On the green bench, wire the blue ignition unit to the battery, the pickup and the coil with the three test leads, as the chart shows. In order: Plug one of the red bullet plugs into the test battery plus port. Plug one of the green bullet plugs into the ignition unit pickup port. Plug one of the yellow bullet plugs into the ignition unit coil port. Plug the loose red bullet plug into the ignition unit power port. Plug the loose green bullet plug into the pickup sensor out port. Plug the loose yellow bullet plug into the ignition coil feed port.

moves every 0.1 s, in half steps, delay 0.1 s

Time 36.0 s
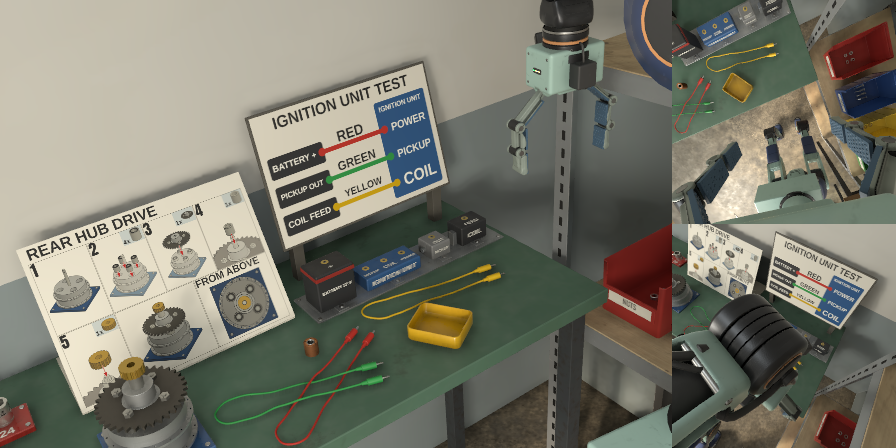C529 R574632514500600500592500540138e597556429

hold
B500502501
B502506503
B503512506
B505518508
B506523511
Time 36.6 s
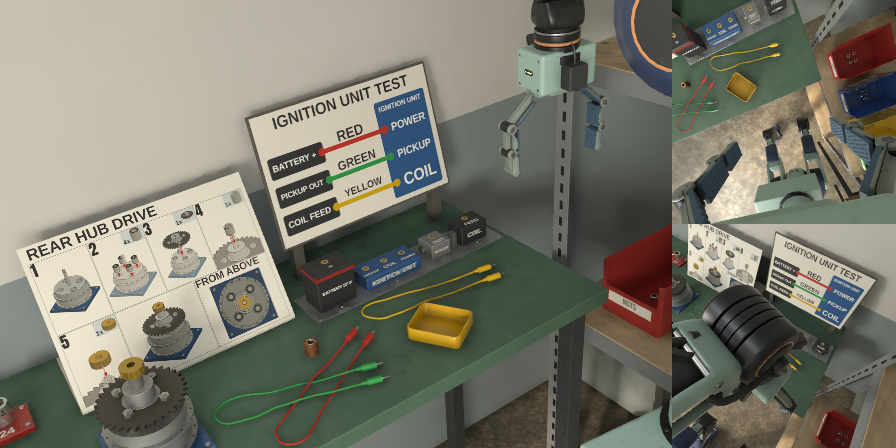C529 R570632513500600500591500541138e595556429

B507527513
B508532515
B508534516
B508536517
B509536517
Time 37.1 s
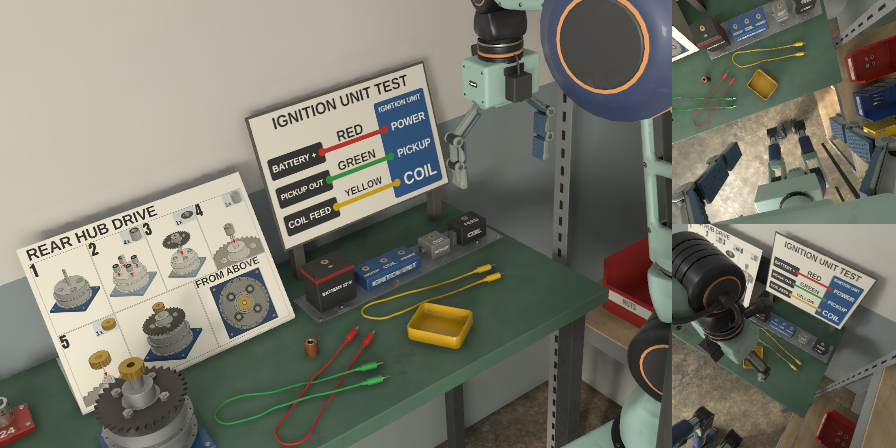C529 R548632508500600500589500546138e578556425

B509535517
B508533516
B507530514
B507527512
B506522511
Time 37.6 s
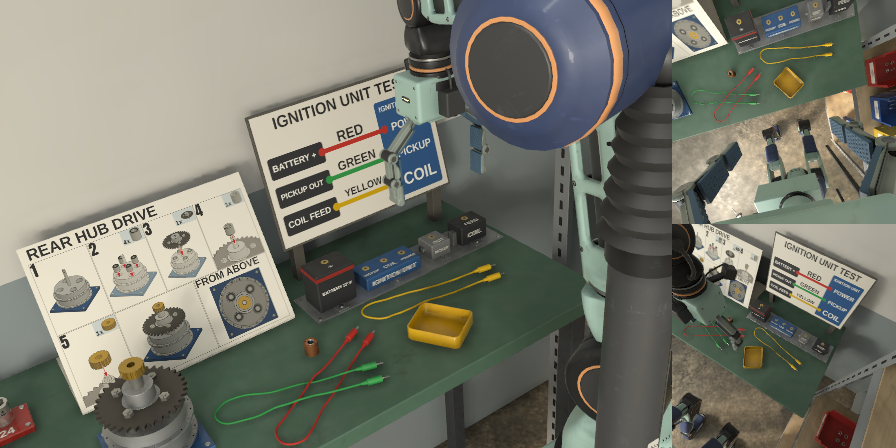C529 R524632501500600500586500551138e559556420

B504517509
B503511506
B502506502
hold
hold
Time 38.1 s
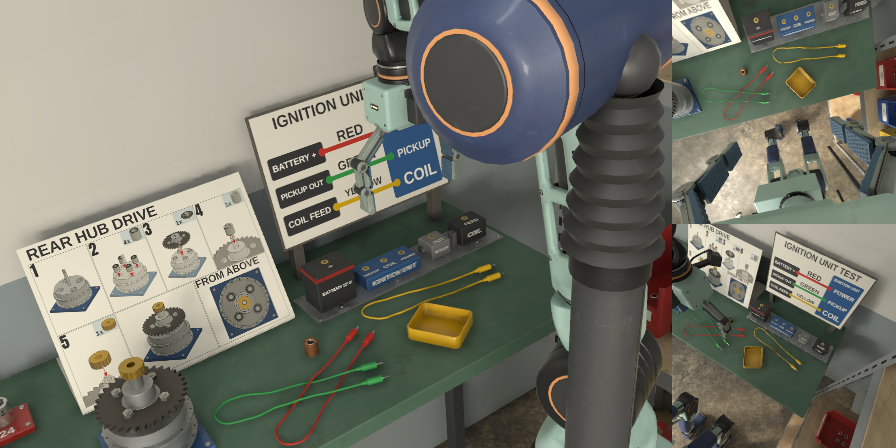C529 R515632498500600500585500553138e550556418

hold
hold
R486518505500496497460
R472538514500488494460
R460550516500470483460
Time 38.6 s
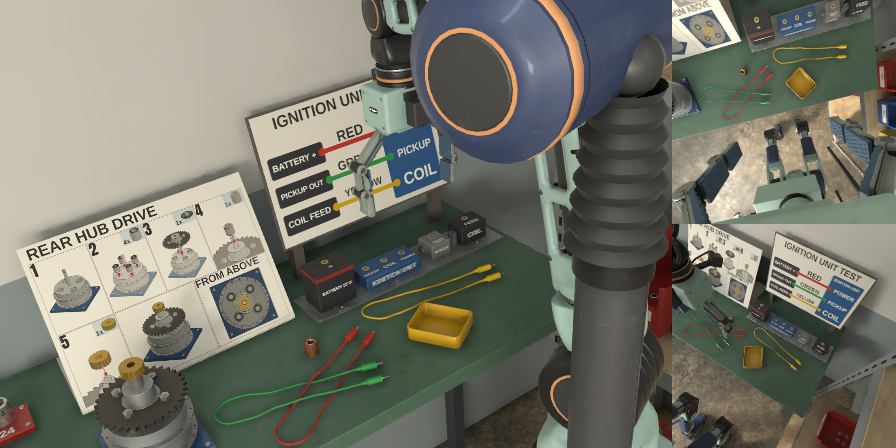C529 R513635499501600500583499555134e549556418

R462552515500454475460
R463550514502448473460
R463552511503446472460
R463554511502446470460
R462556512502446470460
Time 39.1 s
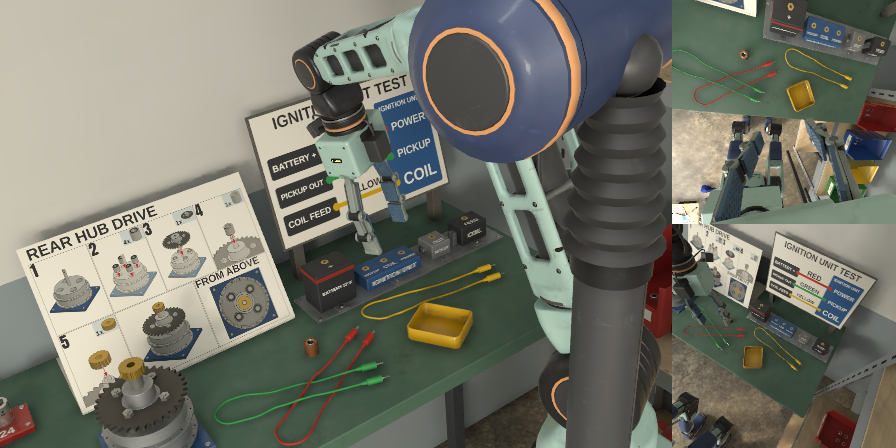C529 R503649503524597506549482585066e534560426

R462558512502448470469
R463560511502448473500
R463560511502446473500
R466562511502446473500
R466564511502446470500
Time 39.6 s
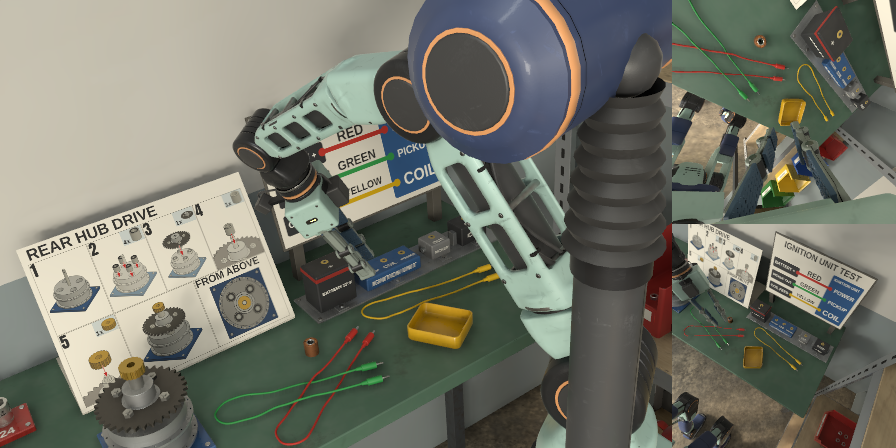C529 R492666506542587524495475597028e519567430

R470562512502448473500
R472562514502448473500
R474564514502446473500
R474564514500446472500e451532487
R479562515500446472500e452534485
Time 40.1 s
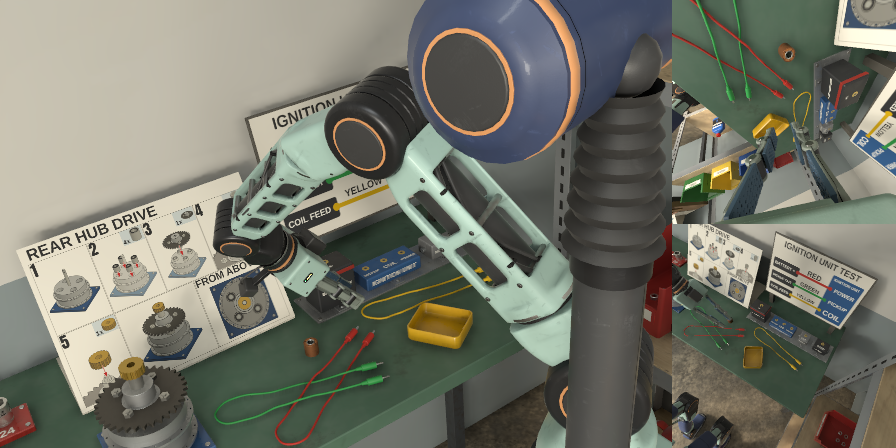C529 R485683509546575548444483581028e505575430

R484562518503446472500e458534488
R488562520503450475500e461534491
R493562524502464482500e462538498
R497560525500478489500
R501548524
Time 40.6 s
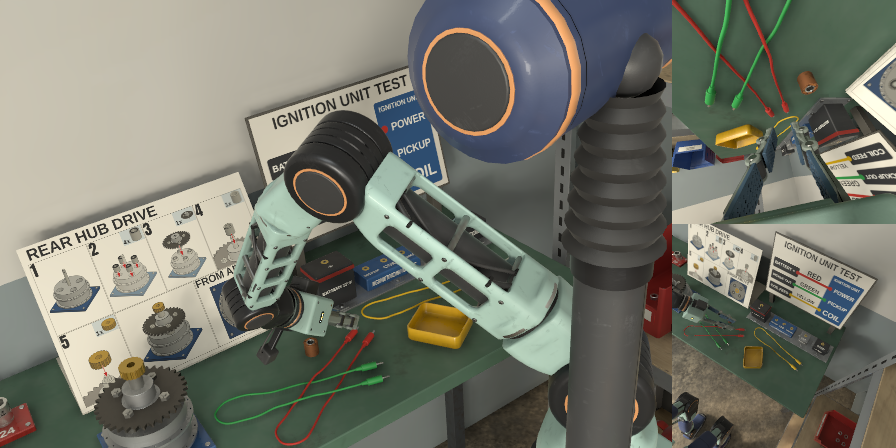C529 R481700515538564566414499551028e493585428

R503528517500496500500
R503512509
hold
hold
hold
R500502500500502500500
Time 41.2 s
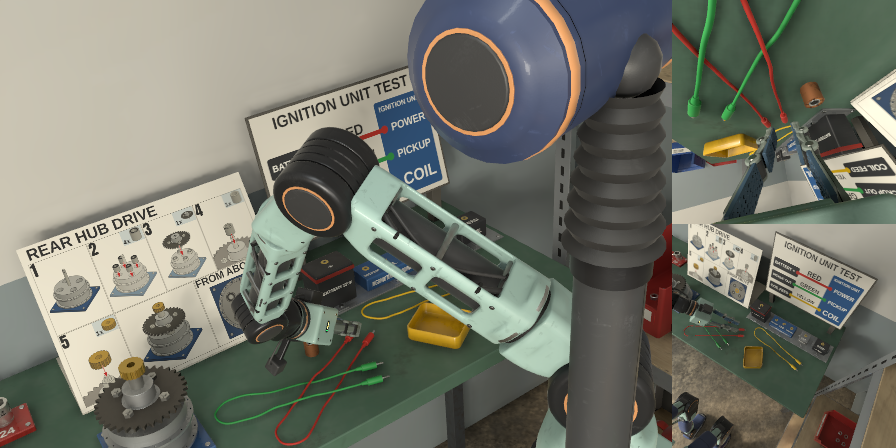C529 R481706518537564567412500548028e489591430

R497506500500506500500
R496508501
R499508504
R501508504
R503510506
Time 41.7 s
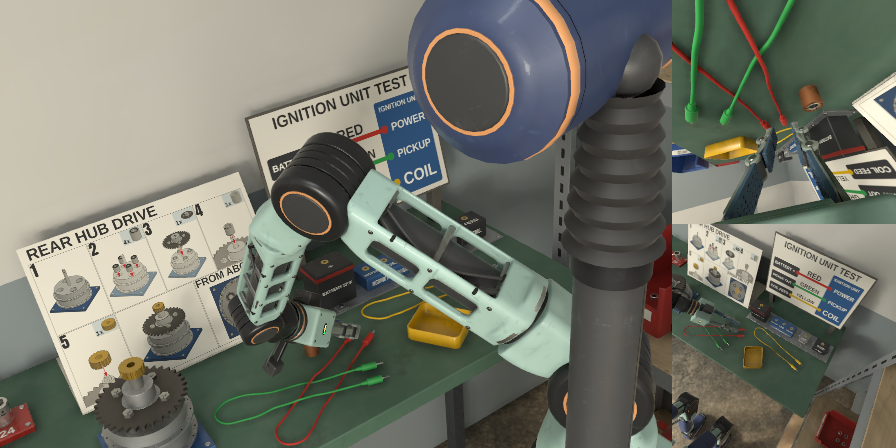C529 R481707518539564566414500550028e488592431

R503510506
R503510506
R503510506
R503510506
R503508506
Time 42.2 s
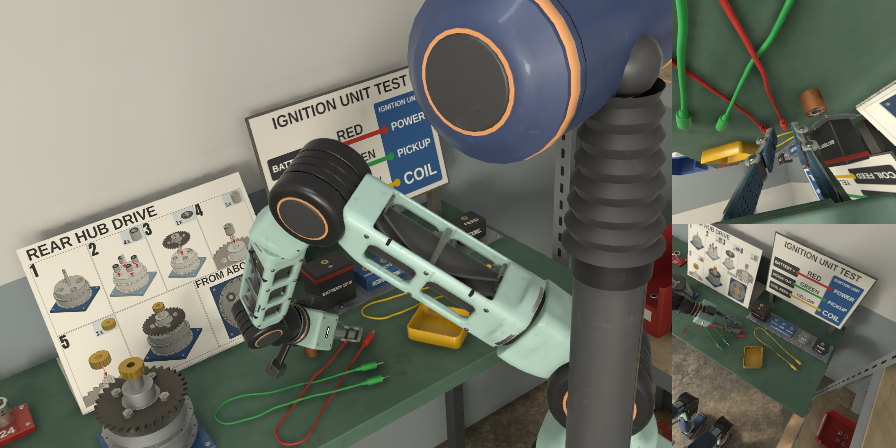C529 R482710520539564566414500550028e487595433

R501508507
R501510507
R501510504
R501508504501500501500
R500500500500500500500
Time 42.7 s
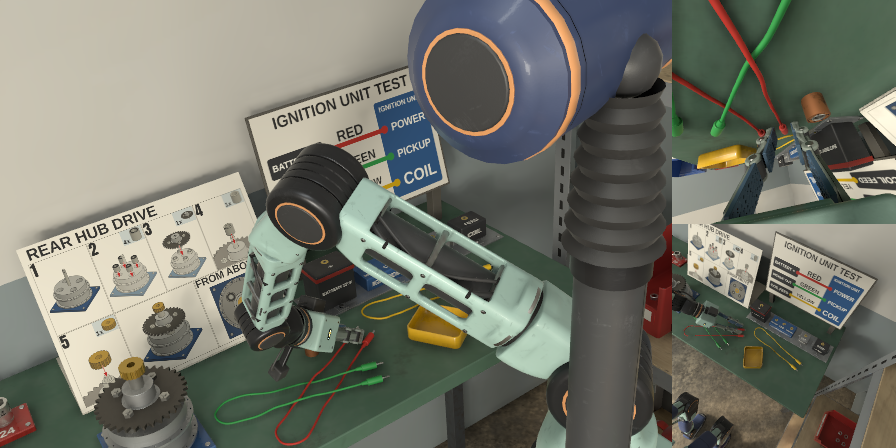C529 R482712521539564566414500550027e486597434

hold
hold
hold
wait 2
R500500500501500501490
R500500500500500503490
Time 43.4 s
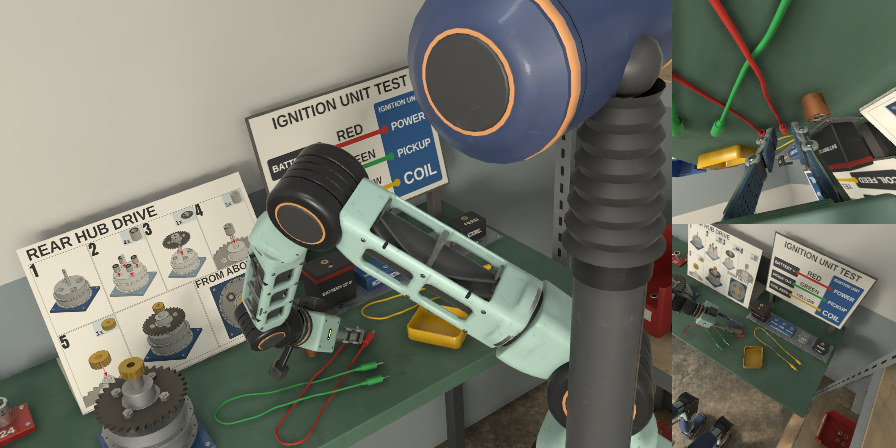C529 R482712521539564566414500550028e486596434

R500500500499500501473
hold
hold
hold
hold
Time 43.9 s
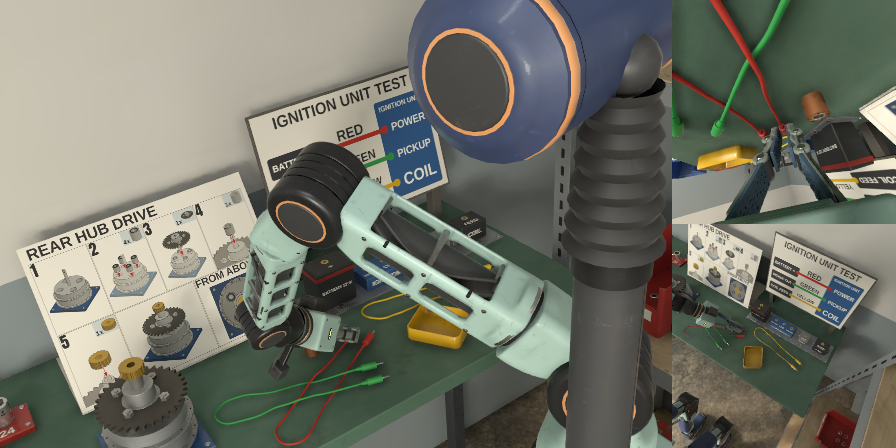C529 R482712521538565566414499550011e487596434

hold
hold
hold
R499476504501502501500
R498452510500506506500
R503440514498518521500
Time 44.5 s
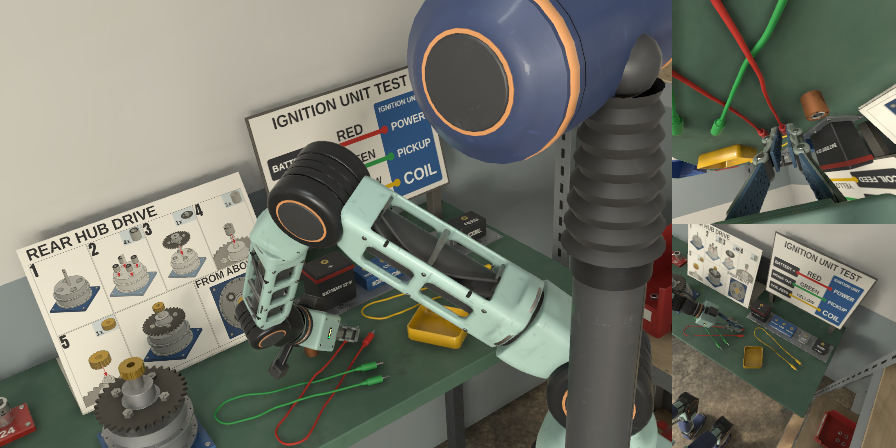C529 R482710522538564566414499551011e487595433

R504438518500532537500
R503444520499538542500
R501452518499538545500
R503456520499540545500
R503458520499540545500
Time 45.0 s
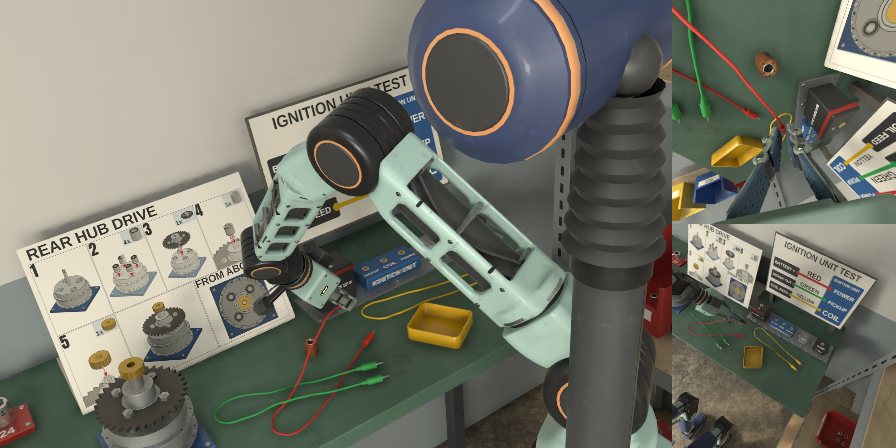C529 R482695526532576556435475572011e501582438

R501462521499540548500
R500466520498538547500
R501470521499538545500
R500474523501540547500
R498478521499540548500
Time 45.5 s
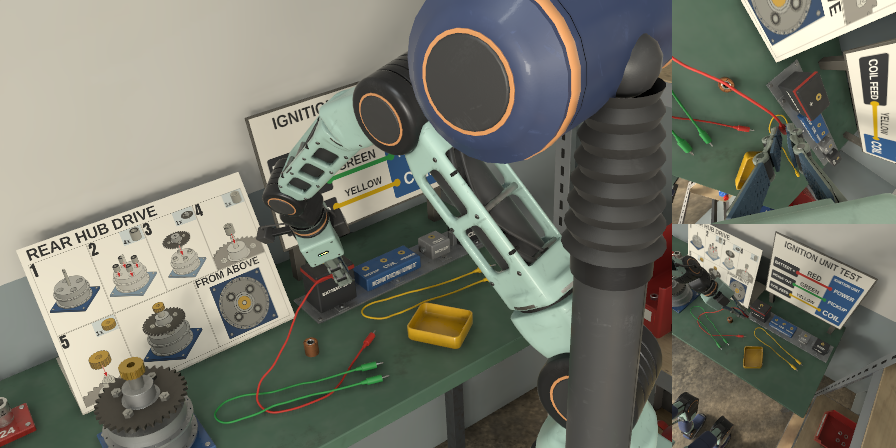C529 R483685532516587546482457588011e514574441

R497480523498538547500
R495482524498540547500
R494488523499538545500
R495490524501540547500
R494492523499540548500
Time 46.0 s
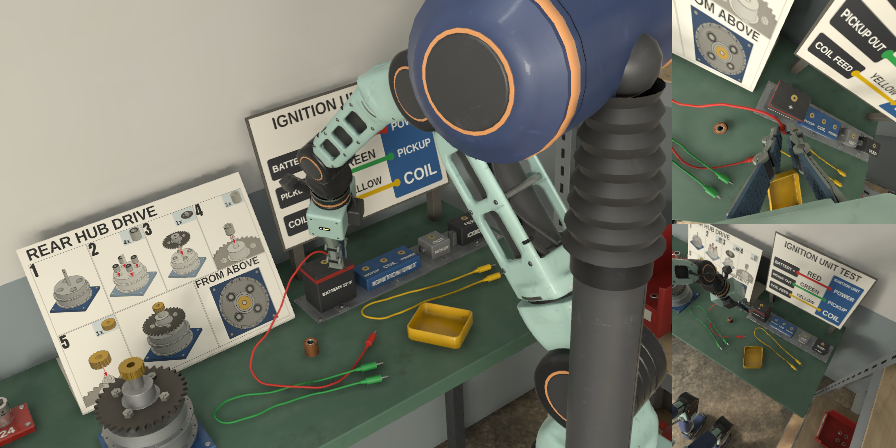C529 R482680538493590544534461585011e524570443

R494496523499540548500
R493498524501538547500
R491502523499538545500
R490504524499536542500
R488506534501526533500
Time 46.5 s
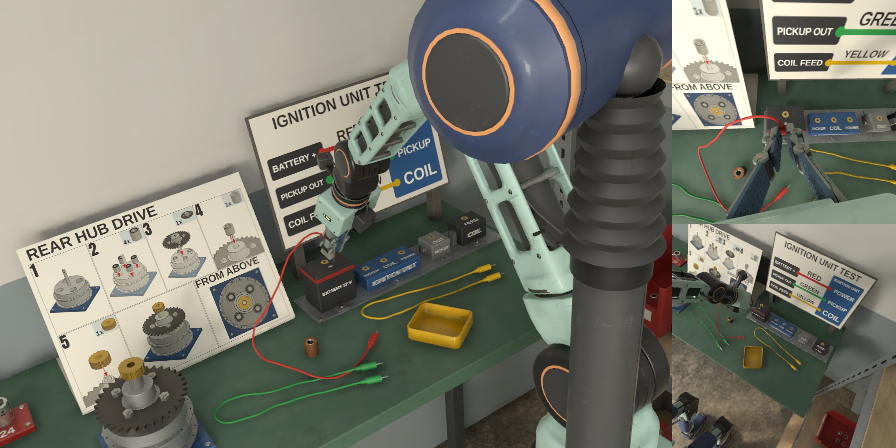C529 R480679544473582550575486564011e532569447

R488506539501516521500
R490506538500508511500
R493504530
R496504513
hold
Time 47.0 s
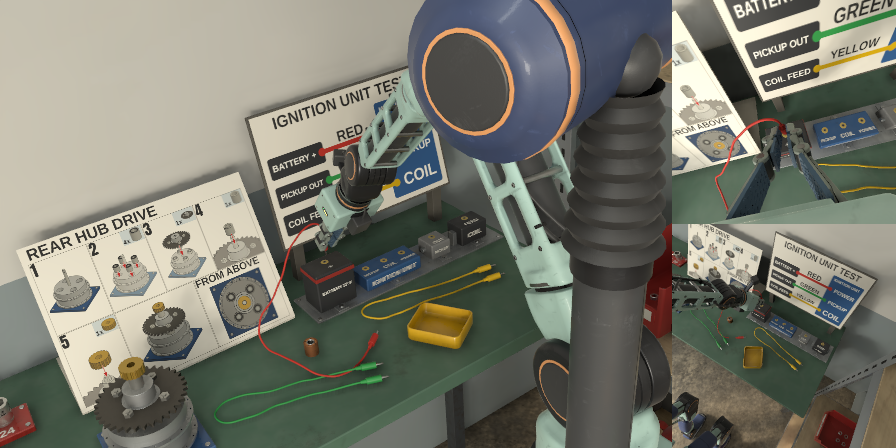C529 R477680554466577555585500552011e535572455

hold
hold
hold
hold
hold
R497504500
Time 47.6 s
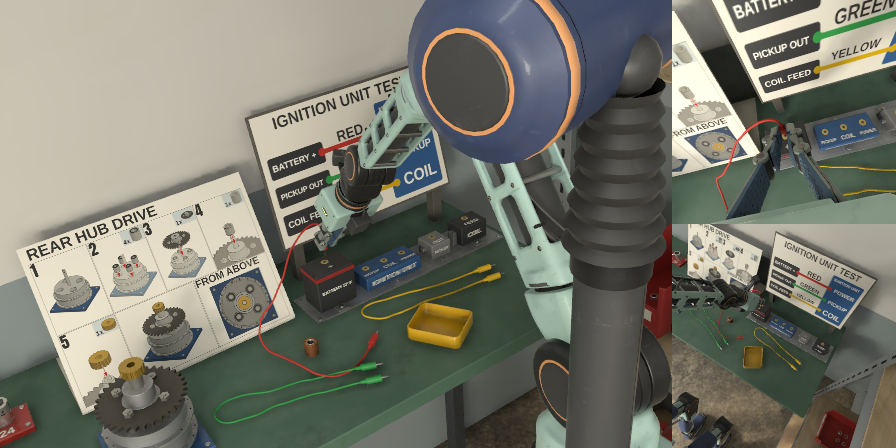C529 R477681554466576555585500552011e534573455

R496510499
R496514499
R499514499
R499510499
R500506500
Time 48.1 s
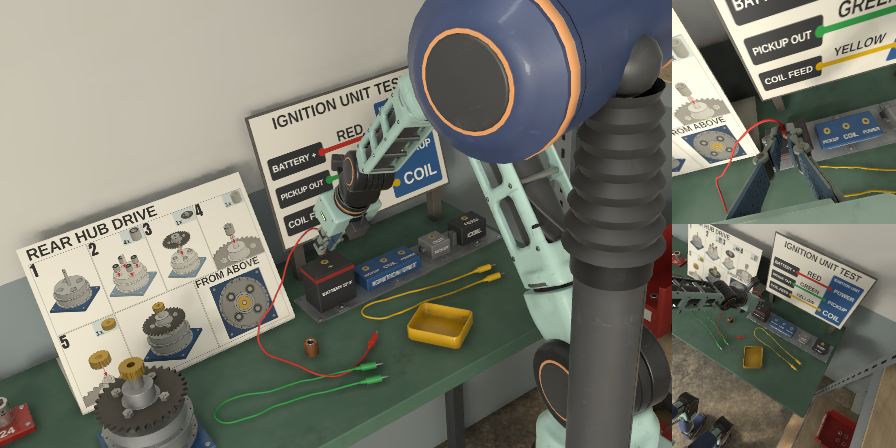C529 R476683554466576555585500552011e534574456

R500506500
R500508500
R500512500
R501512499499500499500
R501510499
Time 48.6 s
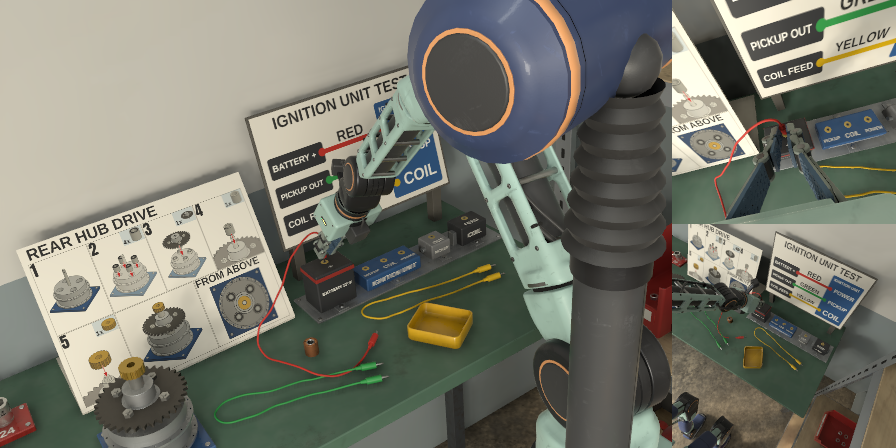C529 R476685554466576555585500552011e533575457

hold
hold
R501512499
R501518499
R500522497496500499500
R501522496
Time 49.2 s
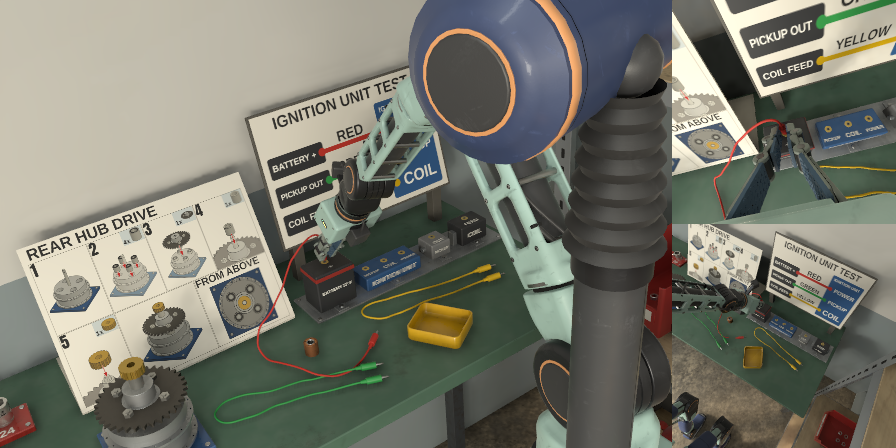C529 R476687554466576555585500552011e533575458

R503526494494500497500
R503528494
R502530493
R500524494
R502524493493500496500
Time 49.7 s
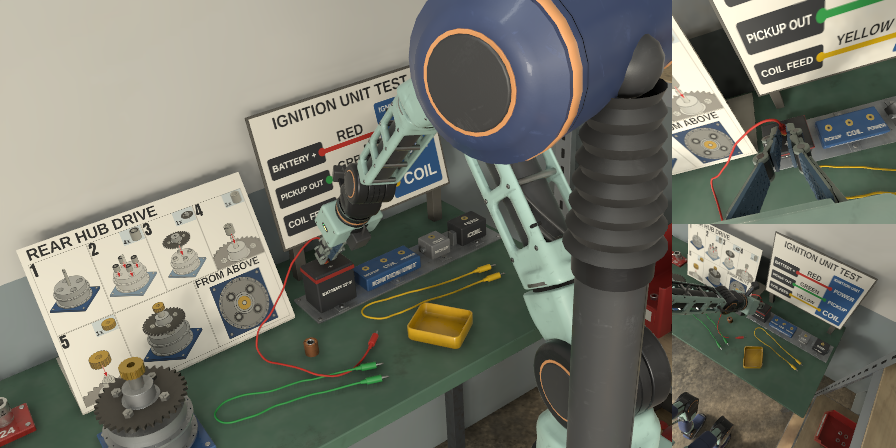C529 R476688554466576555585500552011e533576459

hold
hold
R501516496496500499500
R501506499497500500500
R500500500499500501500
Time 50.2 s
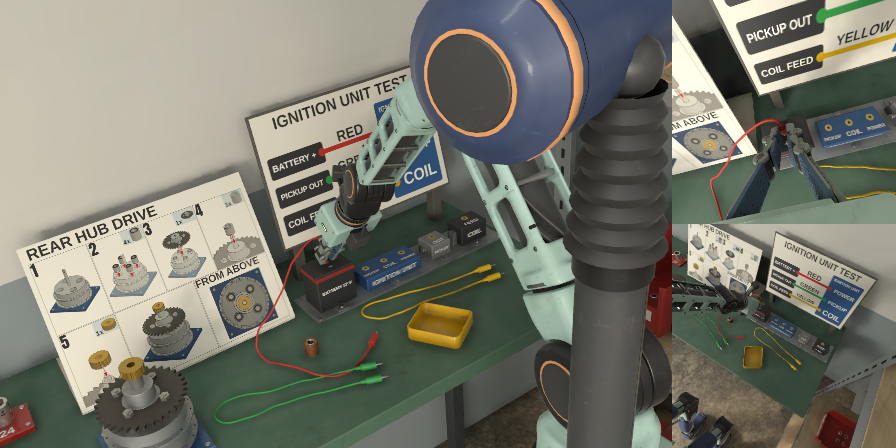C529 R476688554467576555585500552011e532576459

R500496500
R500494500
hold
hold
R501498499
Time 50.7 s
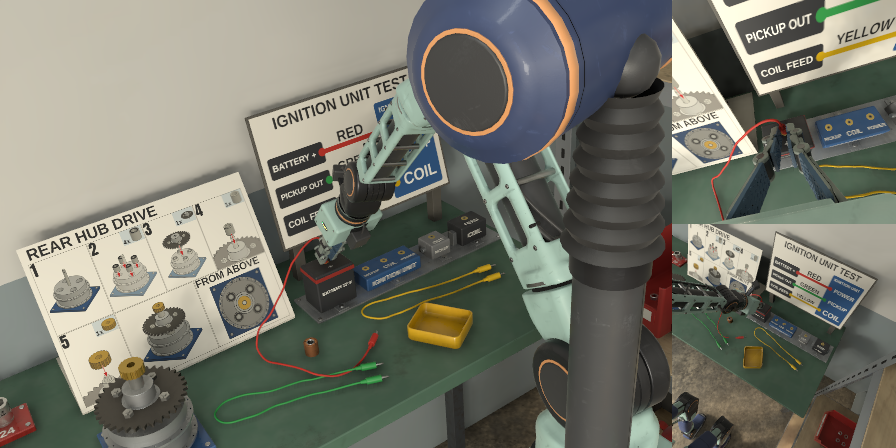C529 R476688554466577554585501552011e533576459

hold
R500498500500500500500
hold
R500500500500500500516
hold
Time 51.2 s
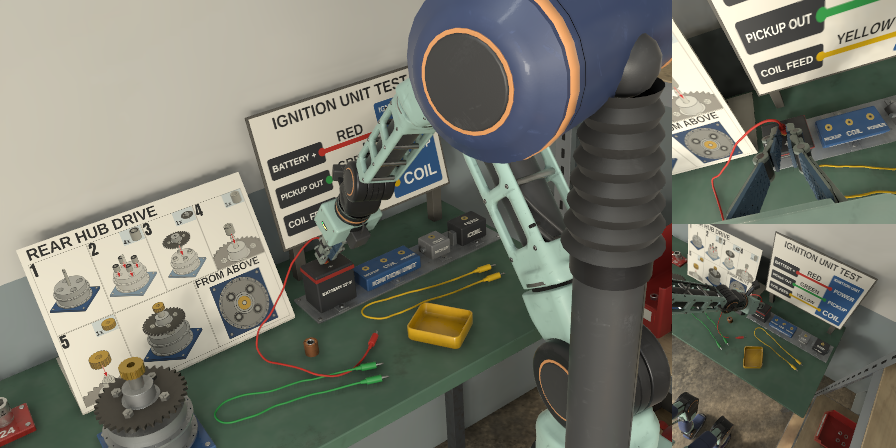C529 R476688554466577554585501552011e533576459

hold
hold
R501500499
hold
R502494493
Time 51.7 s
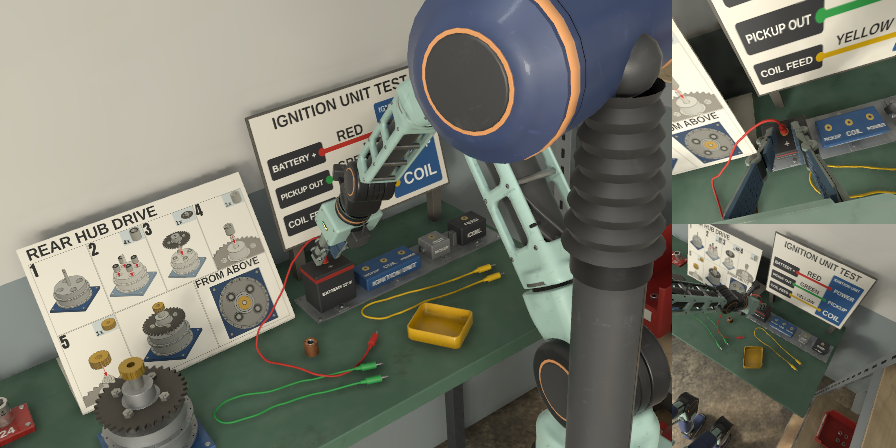C529 R477688554466577554585501552027e533576459

R509476477500498497500
R516462462497494491500
R519456445489484474500
R516464437481476460500
R512472438479472453500
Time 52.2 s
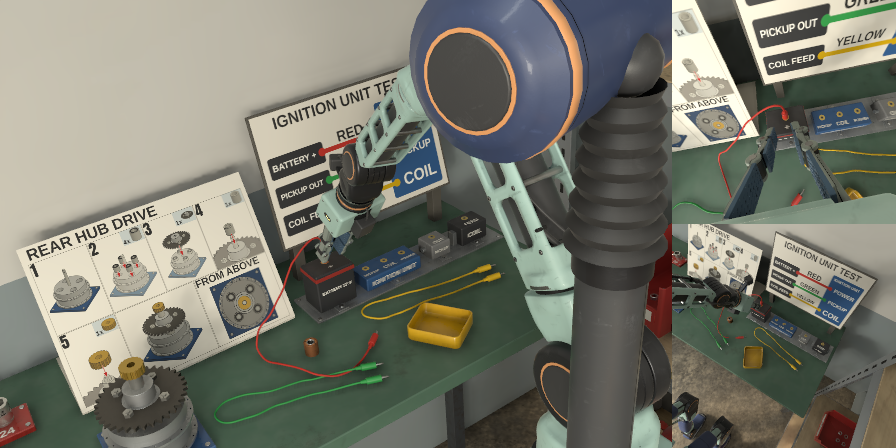C529 R480680544472583547580493560027e533570450

R512484438477472450500
R508494436477472450500
R504504438478472449500
R501512438478472449500
R498520438477470450500
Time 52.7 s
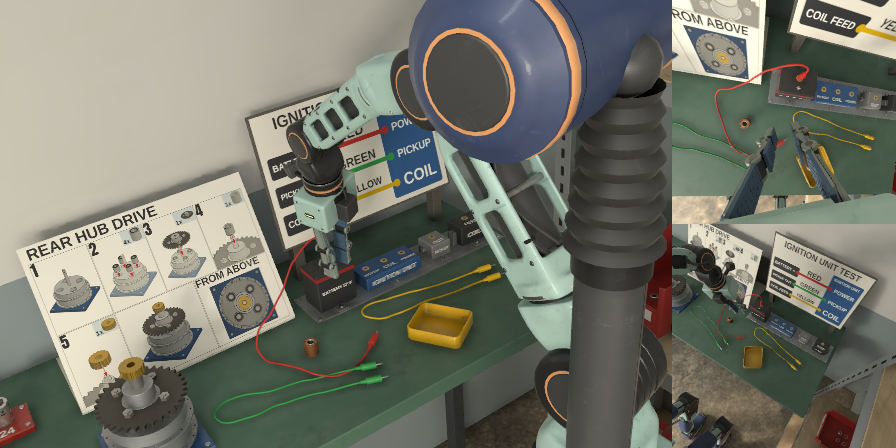C529 R482677527504597526553476581027e524570443

R497526439477470450500
R497532442477472450500
R498538446478472452500
R499544450478470452500
R501548455478470452500
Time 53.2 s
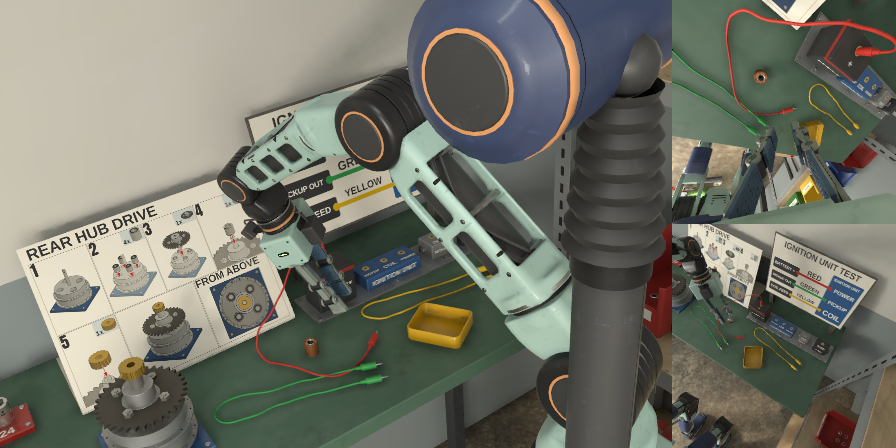C529 R481686511542590512518479596027e508581446

R503552460478472452500
R507554468478472452500
R509556475481474457500
R516558485488482473500
R521554490495492486500
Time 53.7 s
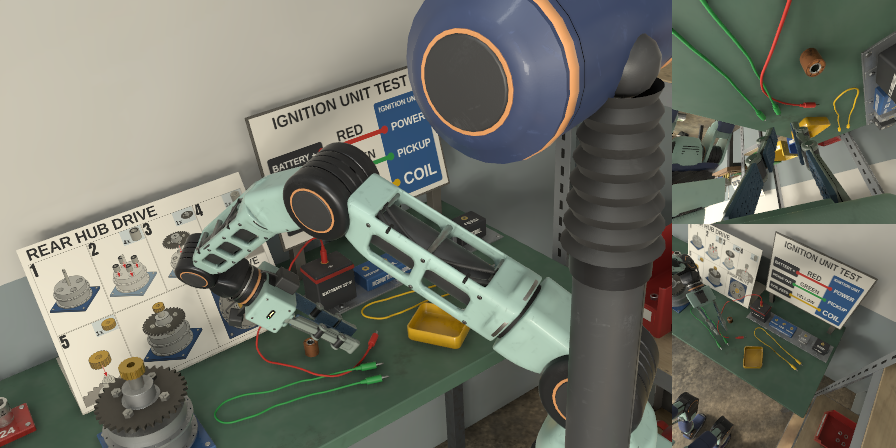C529 R483700502573567511487498599027e490602448

R521542496497496494500
R510524502
R506508503
R503502500
hold
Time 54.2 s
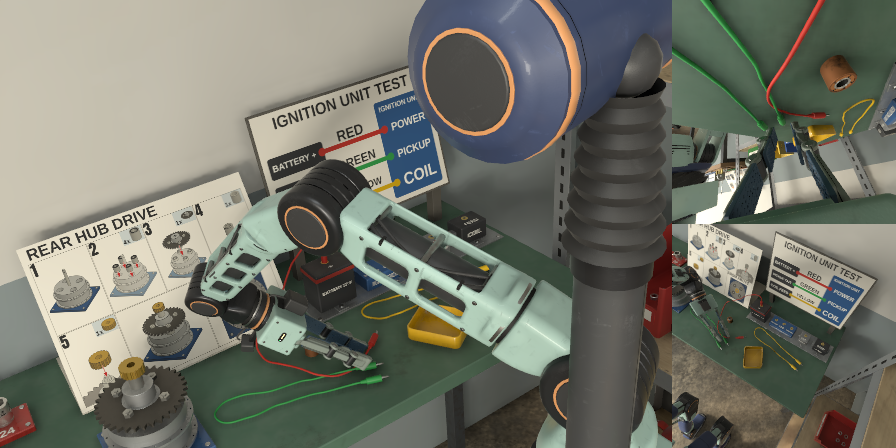C529 R487708502576564512484500599027e487608449

hold
hold
R503508500500502500496
R507514499
R507516499
R506514497
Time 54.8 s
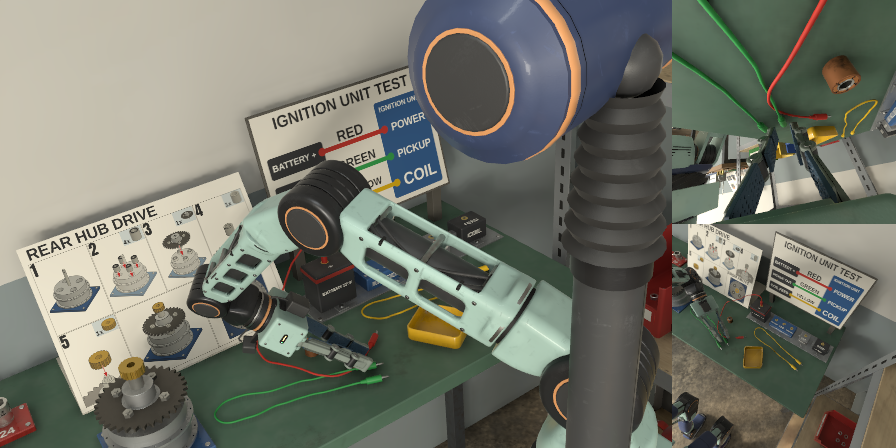C529 R487709501576564512485500599023e487609450

R501512499
R500510500
R497508500
R496508499
hold
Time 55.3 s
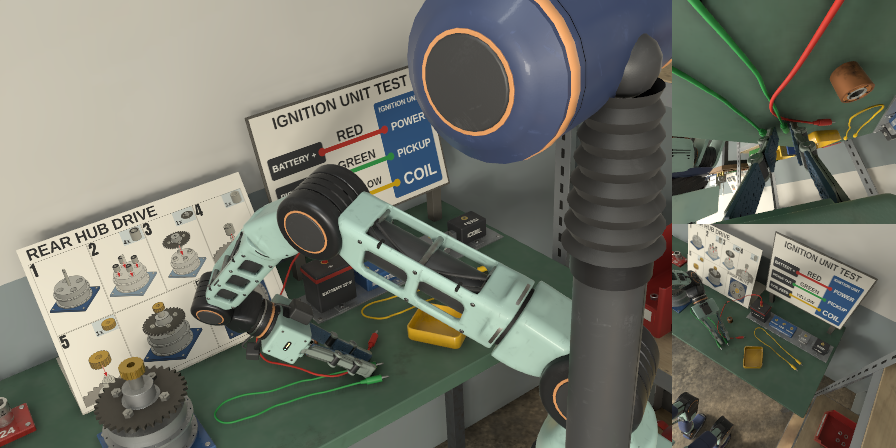C529 R488712501576564512485500599023e486610450

R496504499
hold
hold
hold
R496502499
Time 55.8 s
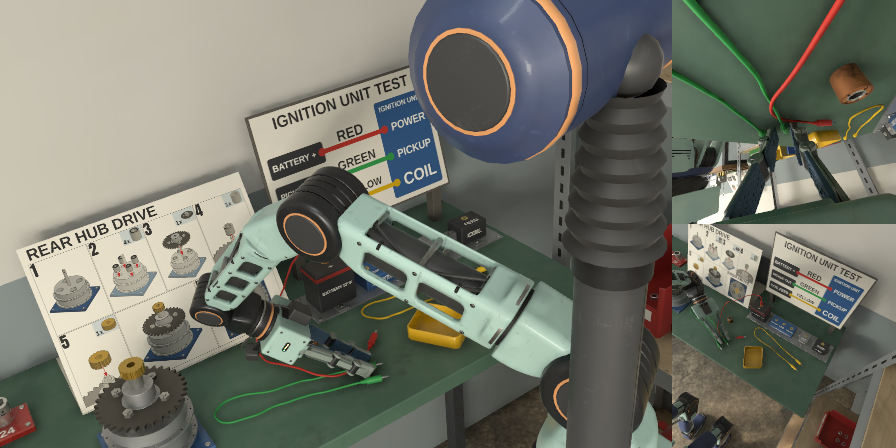C529 R488712501576564512485500599023e486611450

hold
hold
hold
hold
R499500499499500501477
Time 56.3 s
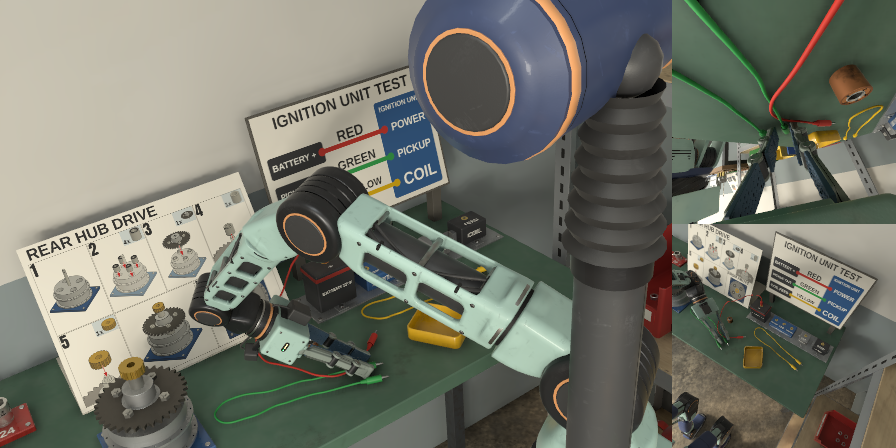C529 R487712501576564512485500599023e486611450

hold
hold
hold
hold
hold
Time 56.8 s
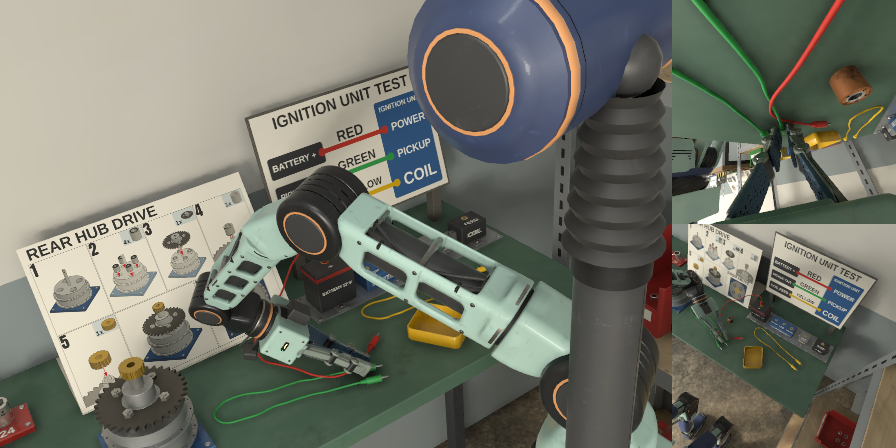C529 R487712501576565511485500599011e486611450

hold
hold
R501480513501500501500
R504456527503504506500
R509444541510514521500
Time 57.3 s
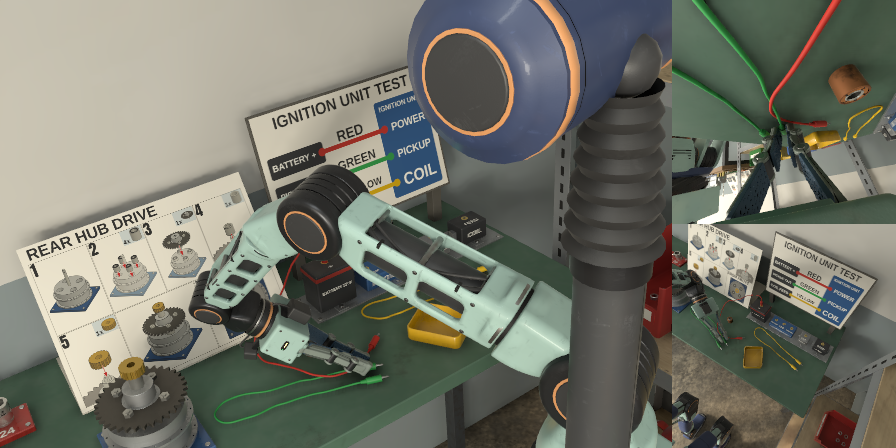C529 R487711502575565512485500599011e487610450

R513444551518522536500
R516452557521526544500
R516460562521528547500
R518466567521528547500
R517472570521528547500
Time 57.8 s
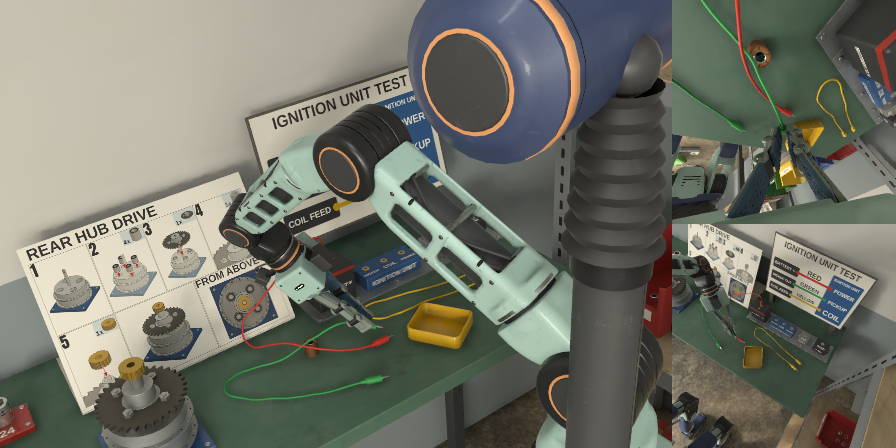C529 R490698515554584510507484598011e502591453

R516478571522528548500
R516482571522528548500
R516486568522528548500
R515492567522528548500
R512498564522530548500
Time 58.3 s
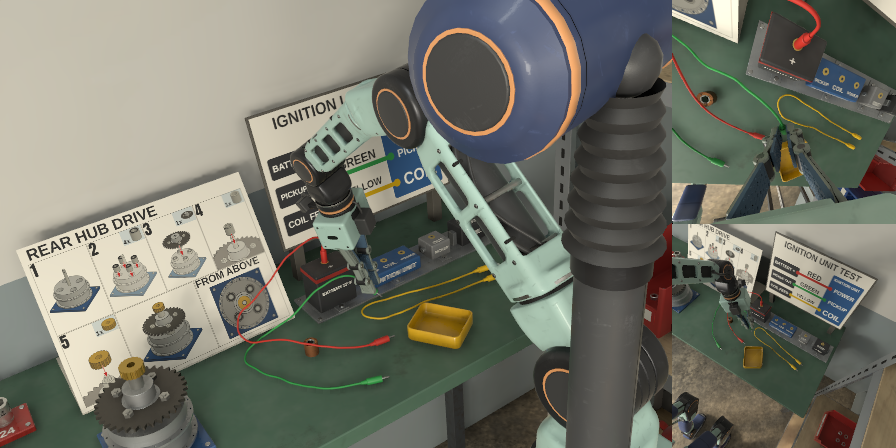C529 R495692534516597519542476587011e520579455

R510502562523530550500
R506504558523528550500
R505506557523528550500
R502510551522528548500
R499514545521526544500
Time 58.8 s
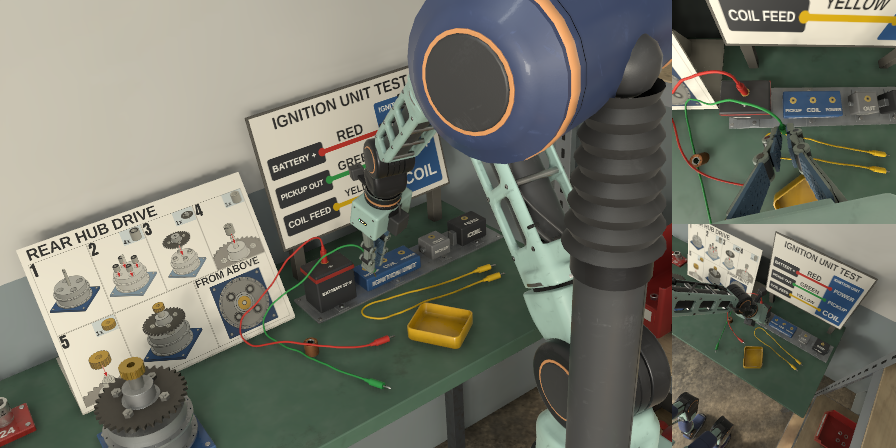C529 R498692551481590539573486567011e536575459

R495514549517520534500
R489512552511512523500
R485512542
R487508527
R490502510
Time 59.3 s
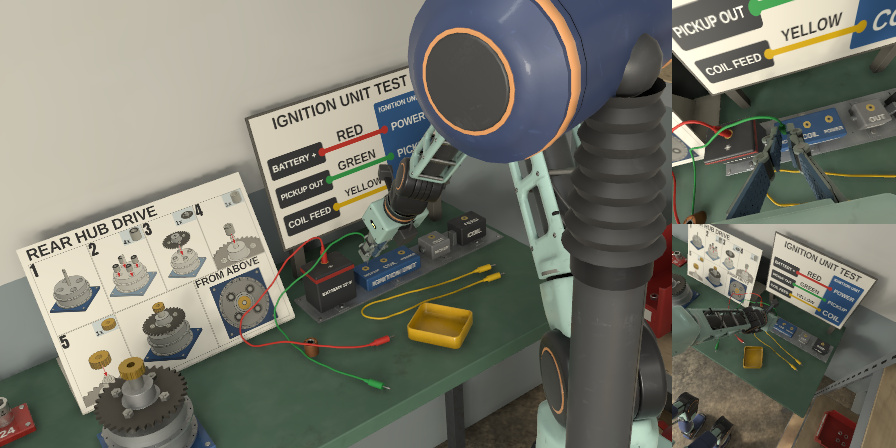C529 R497695564466577554585500553011e550581470

hold
hold
R500502500
hold
hold
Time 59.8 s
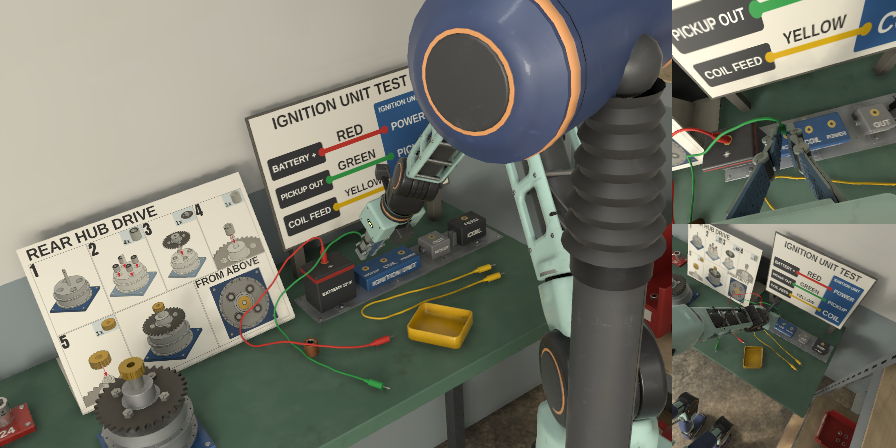C529 R495695566466577554585500553011e550582471

hold
R500508500
R501518501
R500520503
R500514503
R501512499
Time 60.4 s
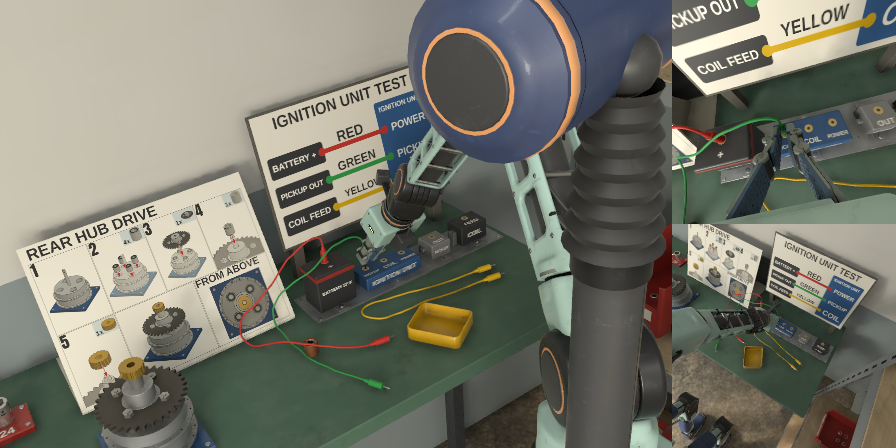C529 R495699566466577554585500553011e550584472

R501516499
R501514499497500500500
hold
hold
hold
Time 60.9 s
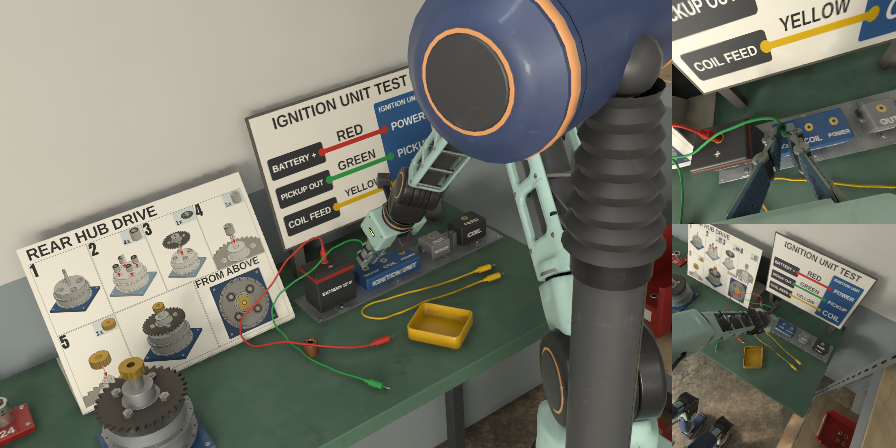C529 R496700566466577554585500553011e551585473

R500510497
R500516497
R500520497496500499500
R501524496
R500528494
R502530493494500497500
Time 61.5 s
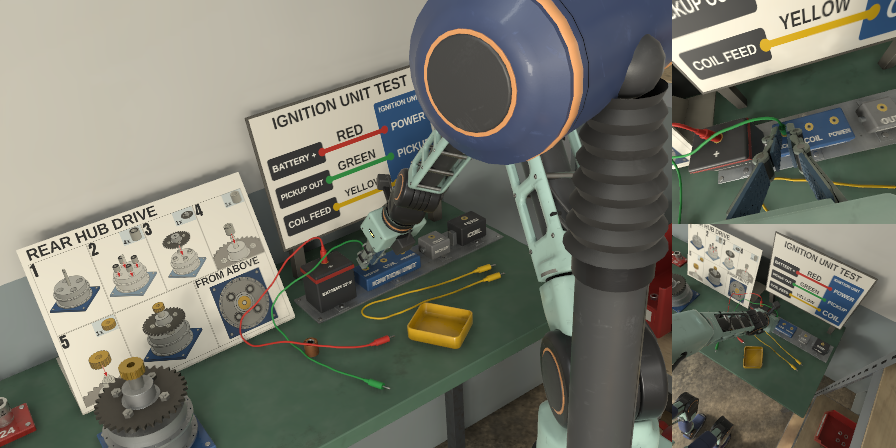C529 R495701566466577554585500553011e551585474

R500528494
R502526493492500497500
hold
hold
R501516496496500499500
